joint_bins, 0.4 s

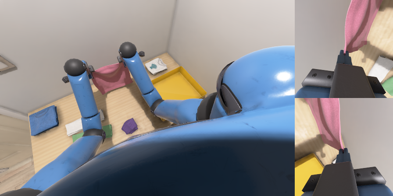R joints -12 24 111 -7 -99 -81, 634 -129 290, 59 0 -81, 81 -1 59, 3. L joints -15 25 110 -8 -99 -79, 635 100 291, 59 -1 -81, -81 1 -59, 3. Torso joints 706. Base. Camera 87 -27 831, 40 -19 -89, -43 -90 0

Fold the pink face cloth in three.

127 118 128 126 135 131 13 128 119 126 126 134 129 13 128 128 128 128
